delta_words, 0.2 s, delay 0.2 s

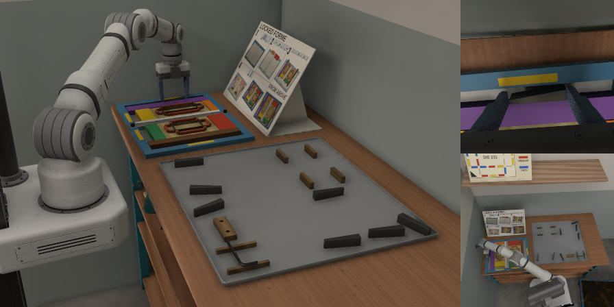R -204 660 1855, 0 100 -1, 93 1 36, 79. Base. Camera 692, 0 43 90, 100 1 0

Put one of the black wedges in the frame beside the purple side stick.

R right 1 up 1 near 3 tipaway 0 close 6
